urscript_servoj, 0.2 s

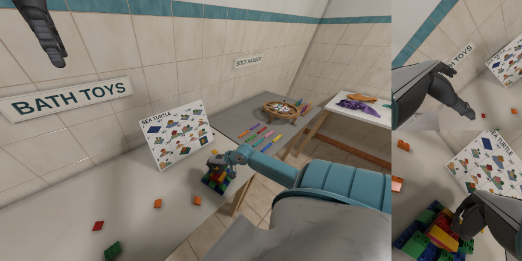R joints -20 45 9 113 47 -51 -4, 366 -387 45, 2 0 -100, 97 24 2, 0, tips 18 39 105, 20 50 106, 6 43 74. L joints 122 -5 -57 62 64 -114 59, 471 -31 598, 0 0 -100, -100 0 0, 96, tips 15 12 123, 21 -106 124, 4 -106 125. Torso joints 385. Base. Camera 109 -54 635, 61 -50 -62, -63 -77 0
servoj([-0.3415, 0.7895, 0.1543, 1.9809, 0.8188, -0.8922, -0.0675]) # right
rq_move(255) # right
set_thumb([0.018, 0.039, 0.105]) # right
set_index([0.020, 0.050, 0.106]) # right
set_middle([0.006, 0.043, 0.074]) # right
servoj([2.1240, -0.0833, -0.9983, 1.0864, 1.1194, -1.9889, 1.0240]) # left
rq_move(0) # left
set_thumb([0.015, 0.012, 0.123]) # left
set_index([0.021, -0.106, 0.124]) # left
set_middle([0.004, -0.106, 0.125]) # left
set_torso([0.385])
set_base([0.000, 0.000, 0.0000])

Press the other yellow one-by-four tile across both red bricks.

servoj([-0.3382, 0.7846, 0.1409, 1.9629, 0.8167, -0.8878, -0.0751]) # right
rq_move(254) # right
set_thumb([0.018, 0.044, 0.103]) # right
set_index([0.020, 0.047, 0.105]) # right
set_middle([0.006, 0.043, 0.071]) # right
servoj([2.1274, -0.0882, -0.9996, 1.0745, 1.1181, -1.9859, 1.0185]) # left
set_base([0.000, 0.000, 0.0001])
